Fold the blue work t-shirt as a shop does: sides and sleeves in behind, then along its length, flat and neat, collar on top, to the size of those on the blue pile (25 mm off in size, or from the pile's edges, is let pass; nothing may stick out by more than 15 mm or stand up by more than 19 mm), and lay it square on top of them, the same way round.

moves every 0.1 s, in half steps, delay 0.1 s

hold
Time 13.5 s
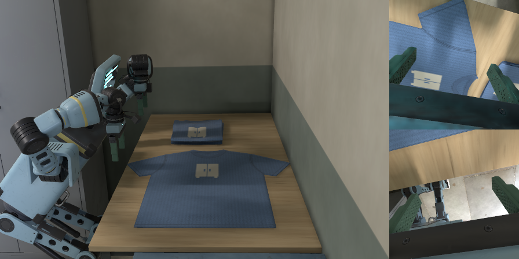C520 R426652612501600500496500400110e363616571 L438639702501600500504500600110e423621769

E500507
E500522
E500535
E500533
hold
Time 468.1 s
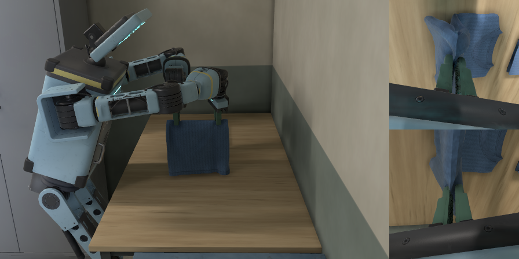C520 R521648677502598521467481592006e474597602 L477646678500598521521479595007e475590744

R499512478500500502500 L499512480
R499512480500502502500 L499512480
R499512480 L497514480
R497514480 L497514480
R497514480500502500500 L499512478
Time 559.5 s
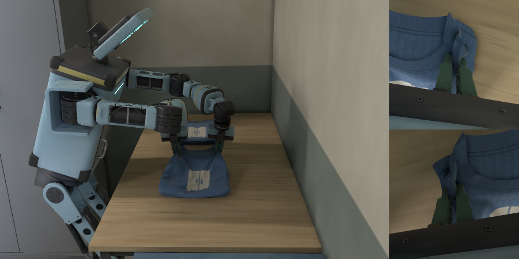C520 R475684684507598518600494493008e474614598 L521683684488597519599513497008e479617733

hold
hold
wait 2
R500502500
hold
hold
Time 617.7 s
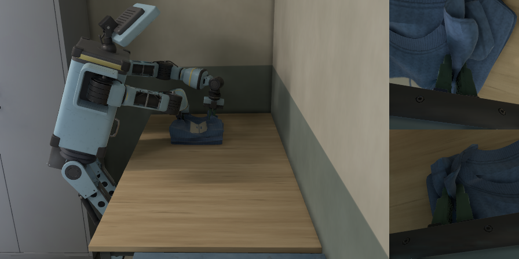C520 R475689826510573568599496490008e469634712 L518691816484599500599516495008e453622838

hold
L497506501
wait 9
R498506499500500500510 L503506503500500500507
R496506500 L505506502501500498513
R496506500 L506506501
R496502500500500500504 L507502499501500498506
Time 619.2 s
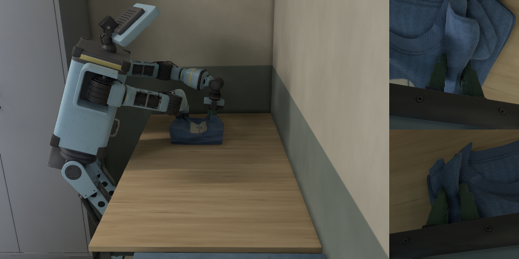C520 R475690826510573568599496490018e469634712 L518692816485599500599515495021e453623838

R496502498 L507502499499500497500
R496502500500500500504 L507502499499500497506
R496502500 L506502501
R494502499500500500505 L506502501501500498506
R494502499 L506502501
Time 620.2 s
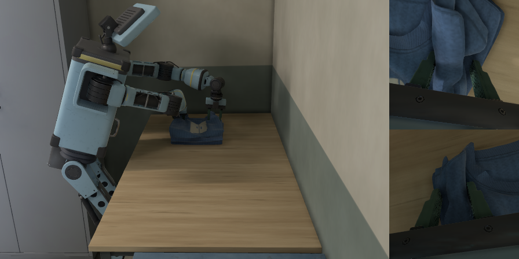C520 R472690826509573568599496491040e469635712 L522692816489599500599511495051e454623836

R496502500 L509502500
R496502500 L506502501501500498500
L504500500
hold
hold
hold
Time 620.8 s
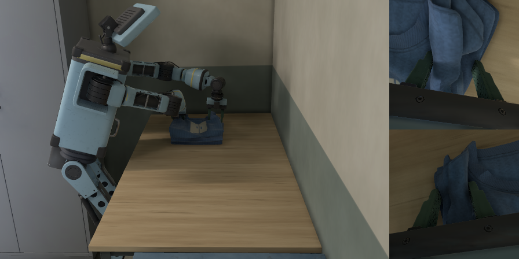C520 R471691826510573568599496491044e468635712 L524692816491600500599509495058e455623834

hold
L500502500
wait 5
R499486493 L500484500
R497470486 L502468501
R496460483 L503460499
R495460482 L501462498
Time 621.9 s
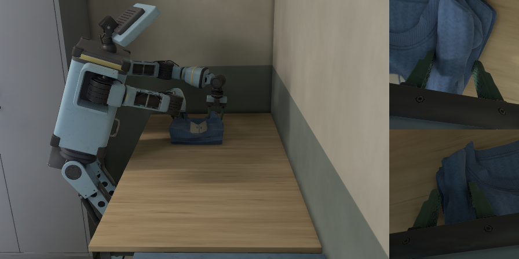C520 R471687824510573568599496491044e470634710 L524687816491600500599509495058e455621835

R496460483 L500462500
R498464480498500499500 L499462502498500499500
R498470455493500501500e525470467 L499464506499500497500
R499474428486500503500 L498466510500500496500
R499478412483500504500 L498466510e489478519
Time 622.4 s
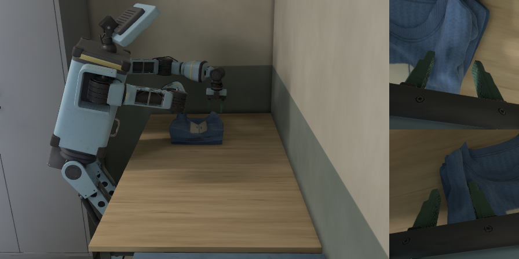C520 R470677815509575566599496490044e475628704 L524677817492600500600508495058e454617838

R497476411483498504500 L498464510500500496500e492476518
R497478411483498504500 L497468512
R499478412484500502500 L496468514500500496500
R499478412483500504500 L497468512
R499478412483498504500e512462442 L497466512500500496500
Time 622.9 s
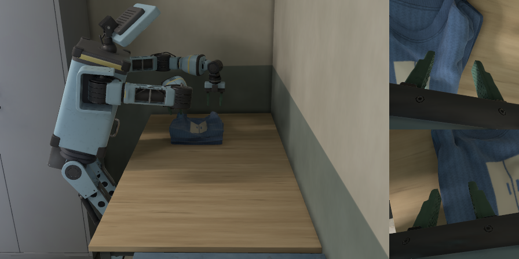C520 R470671791508584554600496491044e482619687 L523668820496600500600504495058e451612844

R499478412483498504500 L498466510500500496500
R497478411483500504500 L497468512500500496500
R497478411483500504500 L497468512
R499476412483498504500 L497468512502500496500
R499476412483498504500 L498482505
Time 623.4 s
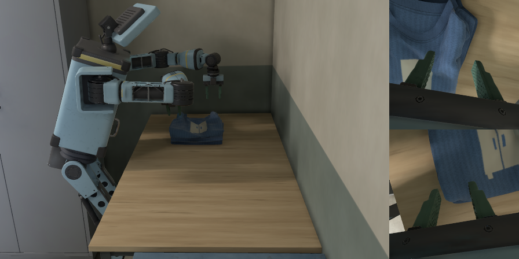C520 R469664768505591541600498493044e484611671 L522659823500600500600500495058e449608848

R497476411481500503500e495464441 L499496502
R498478410481500503500e492464440
R499476412483498504500e488468438
R499476412483498504500
R499476412483500504500
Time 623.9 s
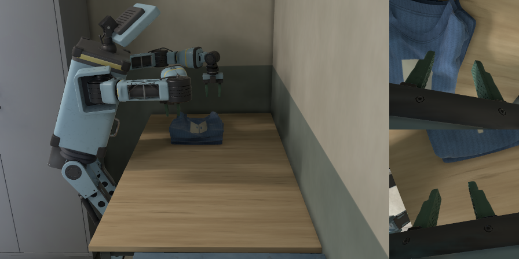C520 R469658744503596526600499494044e482602654 L522658824500600500600500495058e448607849

R499476412483500504500
R499476412483498504500
R497476411484498502500
R499476419484500502500e471476446
R500486450490500502500
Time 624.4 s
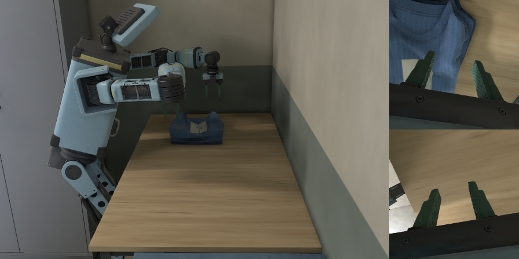C520 R469651719501599512600500495044e476597637 L522658824500600500600500495058e448607849

hold
R500502500
hold
L500498500
hold
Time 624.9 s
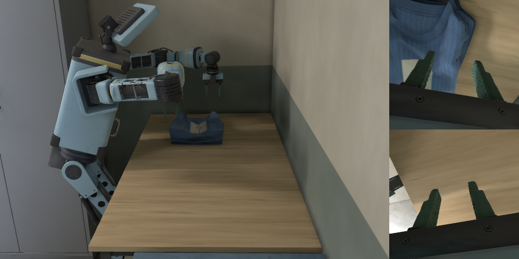C520 R469650715500600509600500495044e473595633 L522658824500600500600500495058e448607848

L500498500
R502498501
hold
hold
hold
L503504497501514498500
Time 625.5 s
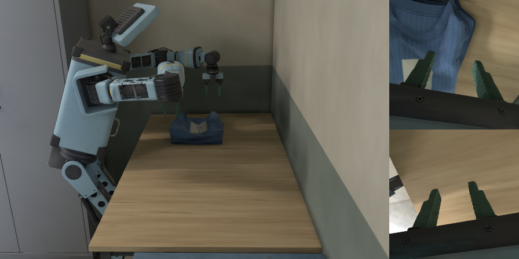C520 R469650715500600509600500495044e473595633 L522657824500600500600500495058e448607848

L509510495501528498497
L511514494501534498500
L511514494503532497500
L509512495503532497500
L509512495502532496497
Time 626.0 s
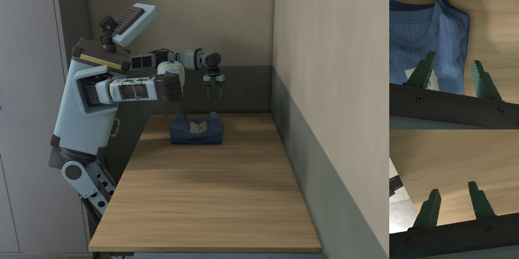C520 R469650715500600509600500495044e473595633 L524660822502600502595498470055e449608847

L511512494502532496500
L511512494503534497500e505498493
L510512493503532497500
L510512493502532496497
L509512495501532498500
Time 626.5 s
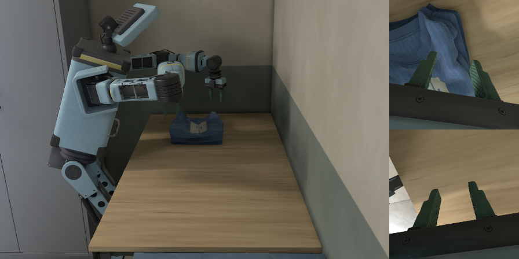C520 R469650715500600509600500495044e473595633 L527663821506600502581497442049e450609845

L511512496503532497500
L511512494503532497500
L510514493503532497497
L510514493502532496500
L511512494502532496500
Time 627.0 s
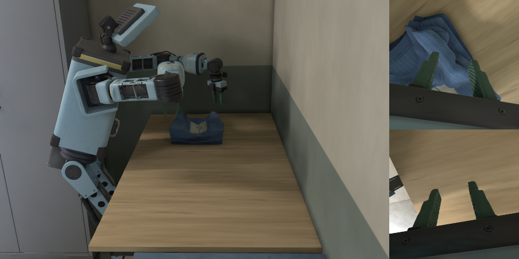C520 R469650715500600509600500495044e473595633 L529667819508600502560497420046e452611844

L511512494503532499500
L510512493503532499497
L510512493502532496500
L510512493502532496500
L510512493503532497500e505500493
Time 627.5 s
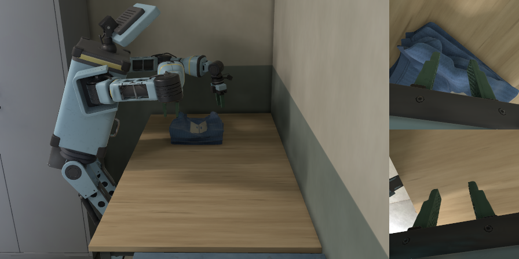C520 R469650715500600509600500495044e473595633 L532670817511599501533497406043e453613842

L511512494503532497497e503500493
L511512494502532496500e503504493
L509512495502530496500
L503508497501520498500
hold
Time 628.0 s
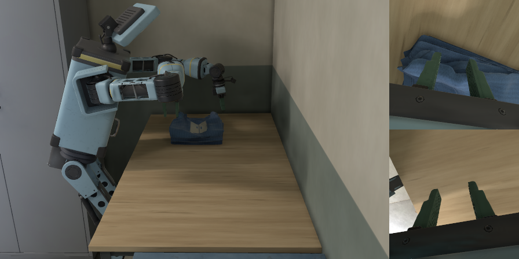C520 R469650715500600509600500495044e473595633 L535673816514599499505499400040e454614840

hold
hold
L497508501501502503511
L493516501501504507522
L491522500500506509500
L491520500501506507518
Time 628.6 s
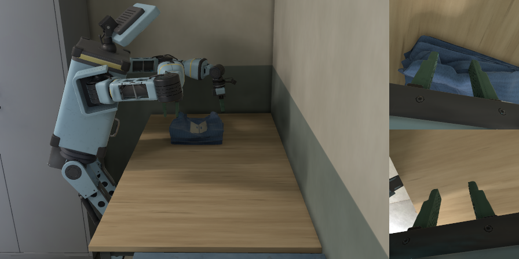C520 R469650715500600509600500495044e473595633 L534675816511599499502499400055e454615839

L488520501501506507500
L490520502501504507500
L493522501502502505500
L496522498
L498524499
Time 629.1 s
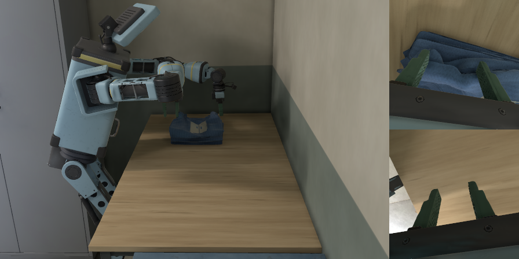C520 R469650715500600509600500495044e473595633 L532681816505600500497500400073e455617837

L499524502
L499524502
L498522499
L492518499
L489514500
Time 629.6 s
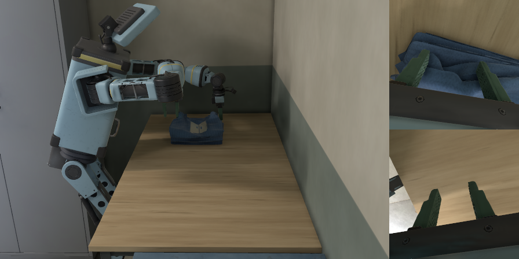C520 R469650715500600509600500495044e473595633 L531687816505600500497500400073e455620836

L490514502
L494516499
L498510499
hold
hold
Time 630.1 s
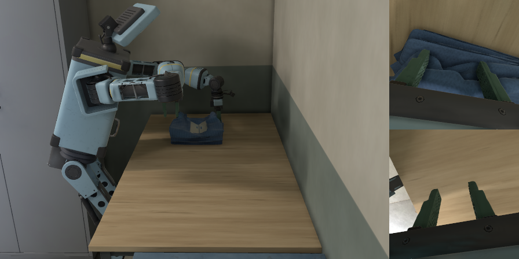C520 R469650715500600509600500495044e473595633 L530691816505600500497500400073e453622837

hold
hold
hold
L500502500
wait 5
L500502500
L499506502
L499510502
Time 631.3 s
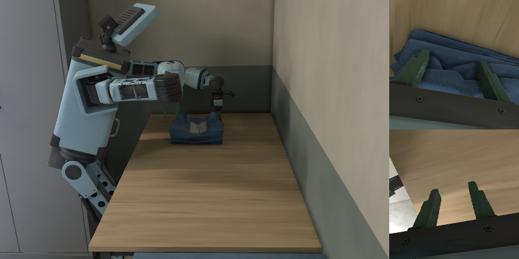C520 R469650715500600509600500495044e473595633 L530691816505600500497501400074e454622837

L500510500500500500497
L501508498500500500496
L500508500
L500508500500500500503
L500510500
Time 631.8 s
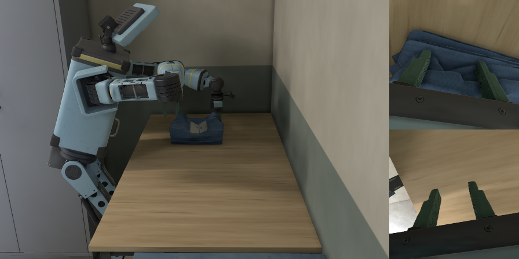C520 R469650715500600509600500495044e473595633 L529693816505600501497501400070e454623837

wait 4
L499508502
hold
hold
L502508501498500499505
L505508504498500499509
L507508505500500500500
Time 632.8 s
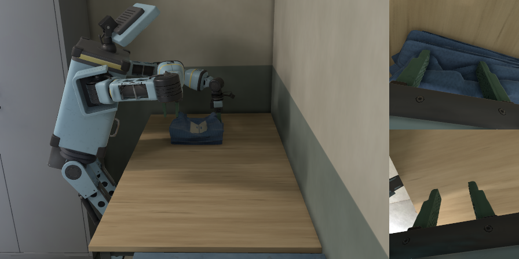C520 R469650715500600509600500495044e473595633 L530693816505600500497500400077e454624837

L506508507500500500504
L507508505
L506508507500500500504
L508508508
L508508506498500499505
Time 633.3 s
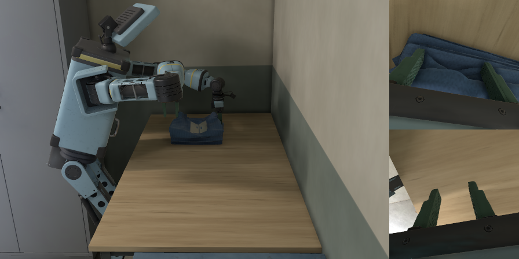C520 R469650715500600509600500495044e473595633 L531693817505600501497501400088e454624835

L508508506498500499500
L507508505
hold
hold
hold
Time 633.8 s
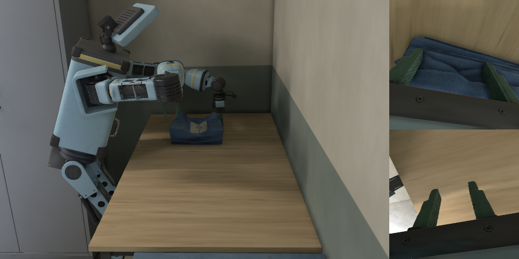C520 R469650715500600509600500495044e473595633 L532693817505600501497501400093e455624833

L503508503
hold
L503504503
L505494502498502499500
L510478502
L511460500
L510448498498498499500
L511444496498494499500
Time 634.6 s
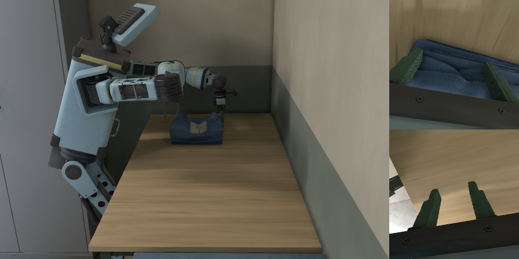C520 R469650715500600509600500495044e473595633 L534688818505600500497500400093e456622833

L509446495499492493477
L507450494500492485500
L502464496498492484500
L501482498
hold
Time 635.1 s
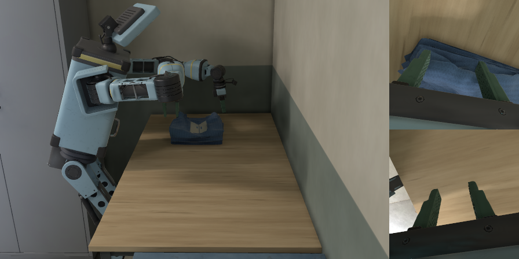C520 R469650715500600509600500495044e473595633 L535675816514599500503499400070e454616839

hold
L501502498500500500475
hold
hold
hold
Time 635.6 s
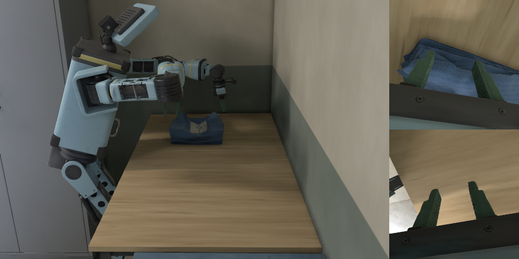C520 R469650715500600509600500495044e473595633 L536675816515599499504499400052e454616839

hold
hold
L498500499500500500475
hold
hold
hold
